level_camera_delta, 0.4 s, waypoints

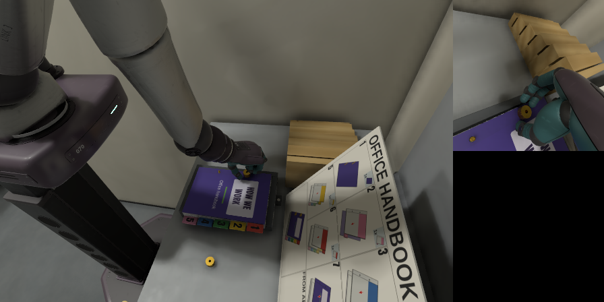R -14 523 412, 0 100 0, 89 0 45, 28, tips 14 23 124, 25 66 125, 6 67 125, -10 42 59, -22 41 53. Base. Camera 586, -10 72 68, 99 13 0

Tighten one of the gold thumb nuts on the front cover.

R500495501500492500499t501503500i500502501m500501500r500499506l500499505 B500500500
